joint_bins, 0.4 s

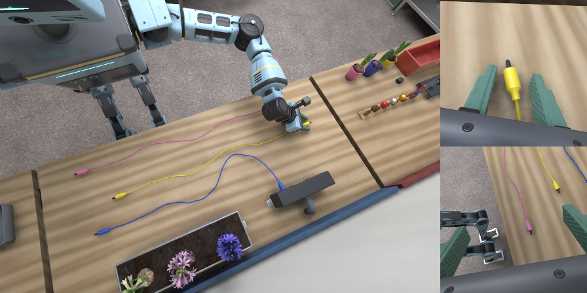R joints 98 67 -21 117 -51 93 -21, 390 -257 1109, 7 74 -67, 99 -13 -3, 110. L joints 94 75 -72 86 -153 75 93, 543 704 835, 29 77 -57, 94 -35 1, 40. Torso joints 326. Base. Camera 721 192 1562, -28 18 -94, 39 92 6

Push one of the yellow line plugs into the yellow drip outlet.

128 128 128 128 128 128 128 255 128 128 128 128 127 128 129 3 128 128 128 128
